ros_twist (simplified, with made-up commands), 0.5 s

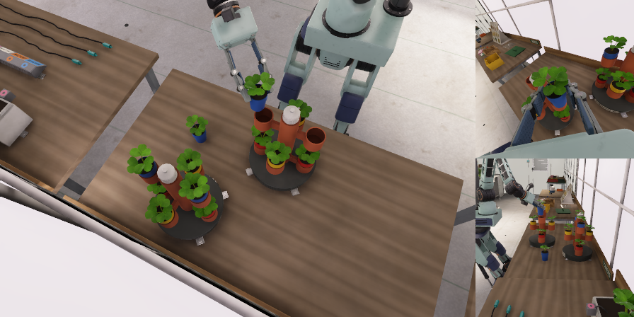R 445 -134 328, 57 63 -53, 74 -67 0, 48. Base. Camera 879 36 949, -36 -20 -91, -40 91 -5

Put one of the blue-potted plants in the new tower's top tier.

twist: {linear: {x: 0.012, y: 0.030, z: -0.011}, angular: {x: 0.03, y: -0.03, z: 0.06}}
gripper: {position: 0.046}
cmd_vel: {linear: {x: 0.000, y: 0.000}, angular: {z: 0.000}}
